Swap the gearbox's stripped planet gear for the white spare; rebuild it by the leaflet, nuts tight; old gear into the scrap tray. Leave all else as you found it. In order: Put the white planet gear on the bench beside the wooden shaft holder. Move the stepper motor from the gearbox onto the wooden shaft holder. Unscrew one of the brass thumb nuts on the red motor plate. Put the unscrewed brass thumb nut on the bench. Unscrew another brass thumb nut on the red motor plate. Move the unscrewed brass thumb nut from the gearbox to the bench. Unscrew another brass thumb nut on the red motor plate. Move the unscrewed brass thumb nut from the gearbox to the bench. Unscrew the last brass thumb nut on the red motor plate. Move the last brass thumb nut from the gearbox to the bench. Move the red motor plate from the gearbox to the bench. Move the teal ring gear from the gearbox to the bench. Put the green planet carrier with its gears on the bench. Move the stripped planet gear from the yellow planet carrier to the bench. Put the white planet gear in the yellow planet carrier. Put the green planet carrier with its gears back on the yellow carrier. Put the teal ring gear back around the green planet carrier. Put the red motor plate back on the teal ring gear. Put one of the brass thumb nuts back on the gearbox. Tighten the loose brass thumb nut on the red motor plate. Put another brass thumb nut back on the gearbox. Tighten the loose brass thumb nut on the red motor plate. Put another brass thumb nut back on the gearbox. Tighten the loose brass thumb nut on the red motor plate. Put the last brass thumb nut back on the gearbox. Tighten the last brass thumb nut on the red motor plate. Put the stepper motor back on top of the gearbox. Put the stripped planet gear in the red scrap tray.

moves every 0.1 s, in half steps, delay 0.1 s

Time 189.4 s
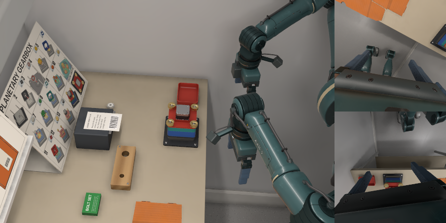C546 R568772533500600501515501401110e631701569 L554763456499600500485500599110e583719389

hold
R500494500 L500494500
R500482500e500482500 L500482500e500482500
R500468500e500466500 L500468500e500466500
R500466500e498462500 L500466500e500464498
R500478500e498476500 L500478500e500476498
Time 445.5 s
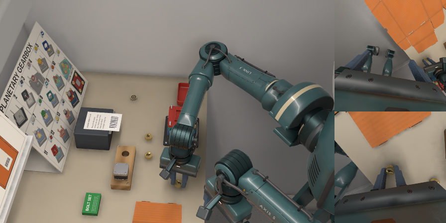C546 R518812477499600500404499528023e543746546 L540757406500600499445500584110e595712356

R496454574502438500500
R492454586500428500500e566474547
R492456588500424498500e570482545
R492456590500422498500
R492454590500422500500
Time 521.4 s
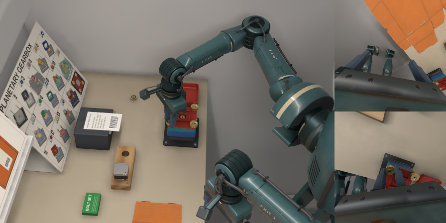C546 R511795523500600501461499592023e574733562 L540757406500600499445500584110e595712356

R502504500500616500500
R502504500500616500500e500502500
R502504500500614500500
R502504500500614500500
R502504500500614500500
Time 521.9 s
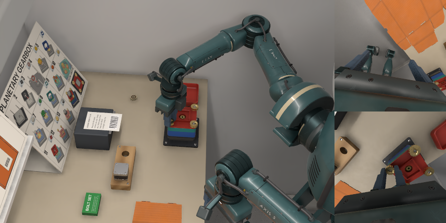C546 R511795523500600501561499579023e574733562 L540757406500600499445500584110e595712356

R502504500500616500500e500502500
R500502500500616500500
R500502500500616500500
R500502500500614500500
R500502500500606500500e500498500
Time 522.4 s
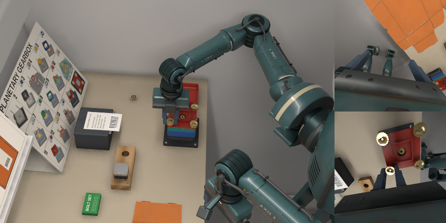C546 R511795523500600501599500485023e574732562 L540757406500600499445500584110e595712356

R500502500500568500500
hold
R500502500500504500500
hold
R500502500500500500510
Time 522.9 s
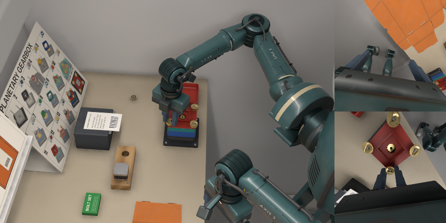C546 R511795523500600501585500447023e574731562 L540757406500600499445500584110e595712356

hold
hold
hold
R500500500500492500500
R500500500500452500500
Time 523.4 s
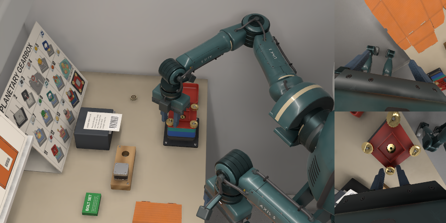C546 R511795523500600501585500447033e574731562 L540757406500600499445500584110e595712356

R500500500500410500500e502506502
R502500500500390500500
R500500500500388500500
R500500500500386500500
R500500500500386500500e502508502
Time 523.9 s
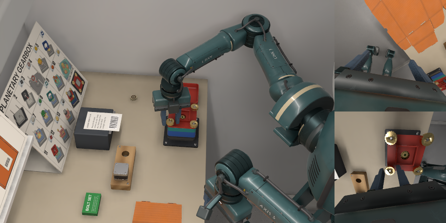C546 R511795523500600501595500530033e574732562 L540757406500600499445500584110e595712356

R500500500500386500500
R500500500500388500500
R500500500500388498500
R500498500500386498500
R500500500500386500500e502508502
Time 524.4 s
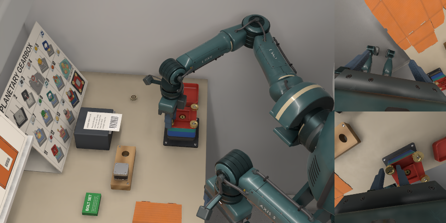C546 R511795523500600501521499598033e574732562 L540757406500600499445500584110e595712356

R500500502500386500500
R500500500500386500500
R500500500500386500500
R500500500500386500500
R500500500500388500500e500504500
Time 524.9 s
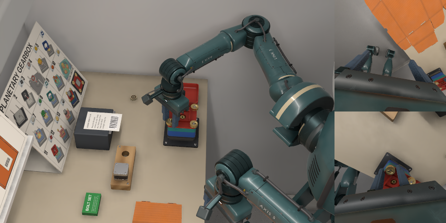C546 R511795523500600501425499566033e574733562 L540757406500600499445500584110e595712356

R500500500500388498500
R498500500500386498500
R498498500500386500500e498508500
R500500500500386500500
R500500500500386500500
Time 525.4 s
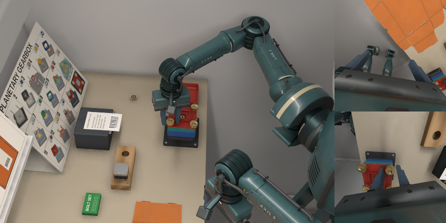C546 R511795523500600501406500467033e574734562 L540757406500600499445500584110e595712356

R500500500500386500500
R500500500500386500500
R500500500500386498500e498506500
R500500500500386498500
R500500500500396500480
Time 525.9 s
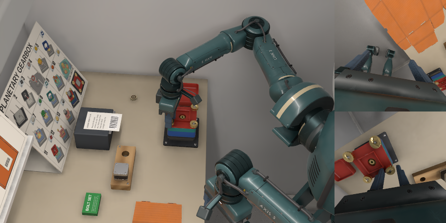C546 R511795523500600501483501402033e574734562 L540757406500600499445500584110e595712356

R500500500500434500500
R500500500500476500500
R500500500500496500500
R500500500500508500500
R500500500500548500500e498508500
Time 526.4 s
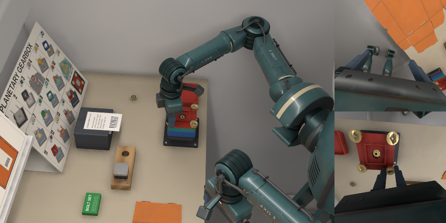C546 R511795523500600501522501403023e574734562 L540757406500600499445500584110e595712356

R500500500500590500500
R500500500500610500500
R500500500500614500500
R500500500500614500500
R500500500500612500500e500502500
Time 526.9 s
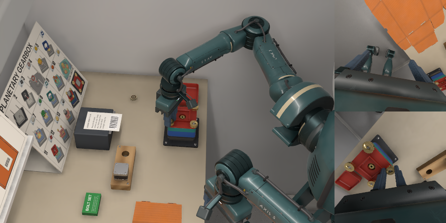C546 R511795523500600501440501420023e574734562 L540757406500600499445500584110e595712356

R500500500500614500500
R500500500500614500500
R500500500500614500500e500498500
R500500500500614500500
R500500500500614500500
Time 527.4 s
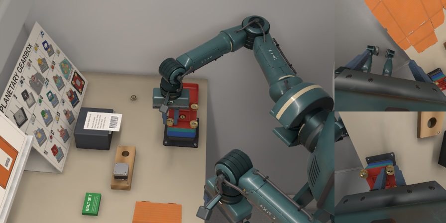C546 R511795523500600501401500513023e574733562 L540757406500600499445500584110e595712356

R500500500500614500500e500500500
R500500500500614500500
R500500500500612500500
R502500500500614500500e500502500
R502500500502614500500
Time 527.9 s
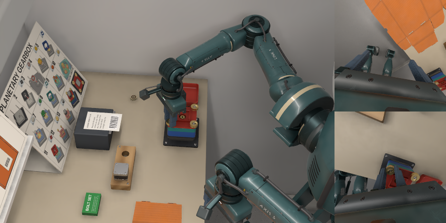C546 R511795523500600501462500592023e574733562 L540757406500600499445500584110e595712356

R502500500500614500500
R502500500500614500500
R500500500500614500500e500500500
R500500500500614500500
R500500500500614500500
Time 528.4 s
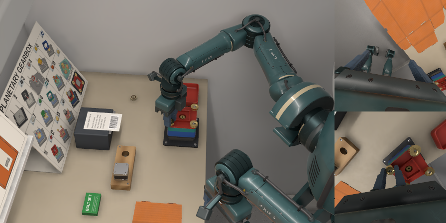C546 R511795523500600501562500578023e575732562 L540757406500600499445500584110e595712356

R500500500500612500500e500500500
R500500500500614500500
R500500500500614500500
R500500500500614500500
R500500500500606500500e500500500
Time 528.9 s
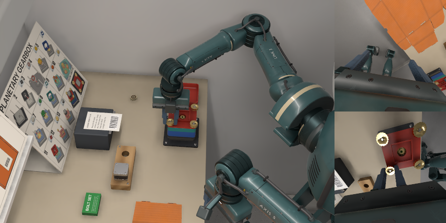C546 R511795523500600501599500485023e574732562 L540757406500600499445500584110e595712356

R500500500500568500500
hold
hold
hold
R500500500500500500510
hold
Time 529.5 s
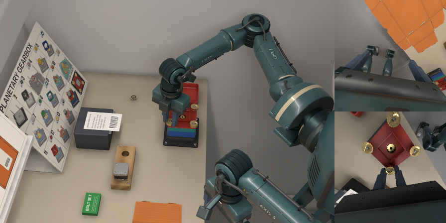C546 R511795523500600501585501447023e574731562 L540757406500600499445500584110e595712356

hold
hold
R500500500500474500500
R500500500500430500500
R500498500500398500500e502506502
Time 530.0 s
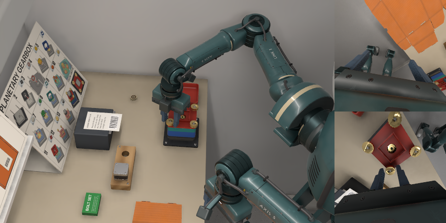C546 R511795523500600501588500453033e574731562 L540757406500600499445500584110e595712356

R500500500500388500500
R500500498500386500500
R502500500500386500500
R500500500500386500500e502506502
R500500500500388500500
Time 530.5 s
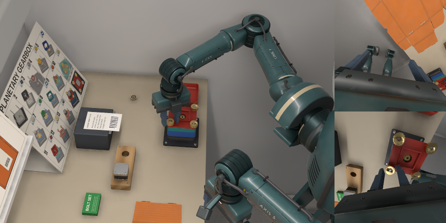C546 R511795523500600501587500550033e574732562 L540757406500600499445500584110e595712356

R500500500500386500500
R500500500500386500500
R500500500500386500500e502506502
R500500500500386500500
R500500500500386500500
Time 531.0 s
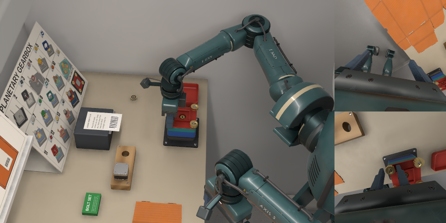C546 R511795523500600501499499600033e575733562 L540757406500600499445500584110e595712356

R500500500500388500500
R500500500500386500500e500502500
R500500502500386500500
R500500500500386500500
R500498500500386500500e498508500
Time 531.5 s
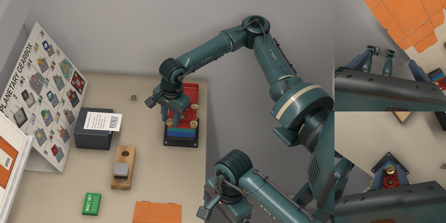C546 R511795523500600501413500549033e575733562 L540757406500600499445500584110e595712356

R500500500500386500500
R498500500500386500500
R500500500500388500500
R500500500500386500500
R500500500500386500500e496506498
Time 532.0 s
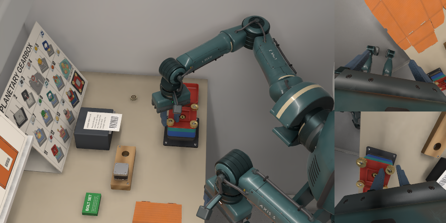C546 R511795523500600501414500448033e574733562 L540757406500600499445500584110e595712356

R500500500500386500500
R500500500500386500500
R500500500500386500500
R500500498500412500480e498506500
R500500500500456500500
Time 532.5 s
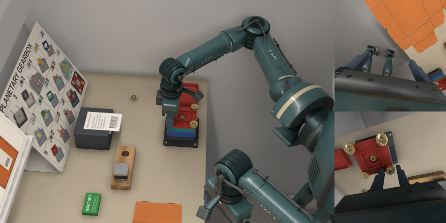C546 R511795523500600501503501400033e575734562 L540757406500600499445500584110e595712356

hold
hold
R500500500502526500500
R500500500502570500500
R500500500500602500500
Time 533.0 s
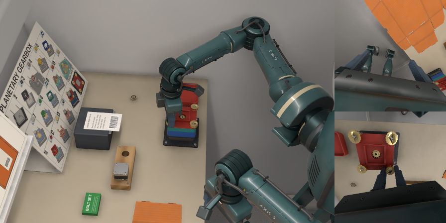C546 R511795523500600501516501401023e574734563 L540757406500600499445500584110e595712356

R500500500500612500500e500500500
R500500500500614500500
R500500500500614500500
R500500500500614500500e500500500
R500500500500614500500
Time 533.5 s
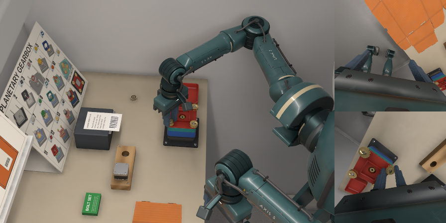C546 R511795523500600501425501434023e574733562 L540757406500600499445500584110e595712356

R500500500500614500500
R500500500500612500500e500498500
R500500500500614500500
R500500500500614500500e502502502
R500500500500614500500
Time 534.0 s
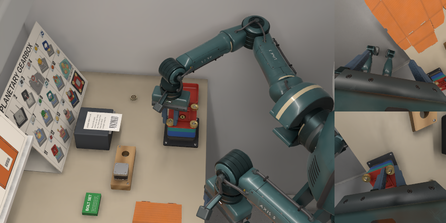C546 R511795523500600501406500533023e574733562 L540757406500600499445500584110e595712356

R500500500500614500500
R500500500500614500500e500502500
R500500500502614500500
R500500500502614500500
R500500500500614500500
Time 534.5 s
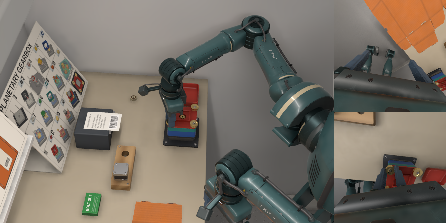C546 R511795523500600501482499598023e574733562 L540757406500600499445500584110e595712356

R500500500500614500500e504500502
R500500500502612500500
R500500500502612500500
R500500500500614500500
R500500500500614500500e500502500
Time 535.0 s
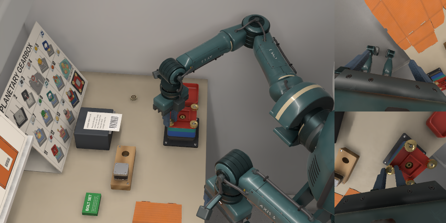C546 R511795523500600501577499564023e574732562 L540757406500600499445500584110e595712356

R500500500500614500500
R500500498500614500500
R500500500500614500500
R500500500500590500500e500500500
R500500500500544500500
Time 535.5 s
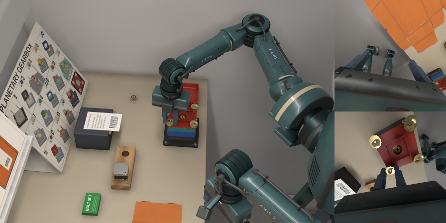C546 R511795523500600501594500465023e574731562 L540757406500600499445500584110e595712356

hold
hold
R500500500500500500510
hold
hold
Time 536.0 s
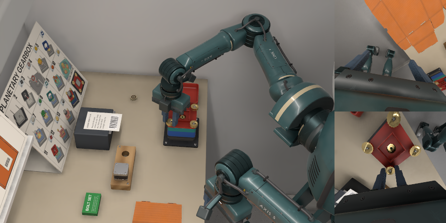C546 R511795523500600501585500447029e574731562 L540757406500600499445500584110e595712356

hold
R500500500500492500500
R500500500500452500500
R500500500500410500500
R500498500500390500500e502504502
